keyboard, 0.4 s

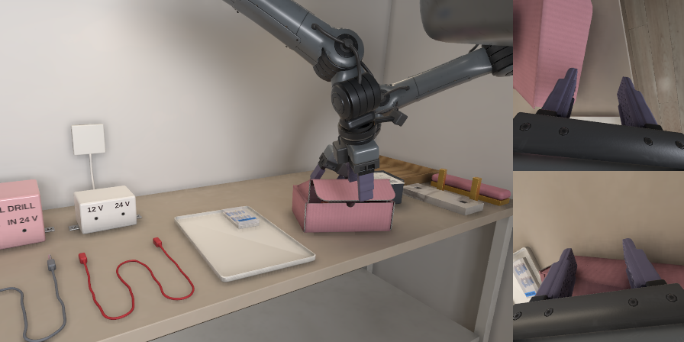R 190 325 1026, -43 88 19, 90 39 21, 61. L 222 231 770, 23 90 38, 14 36 -92, 54. Base. Camera 380, 1 26 97, 100 -3 0

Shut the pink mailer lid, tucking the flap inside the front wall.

R> d1 s3 k5 l1
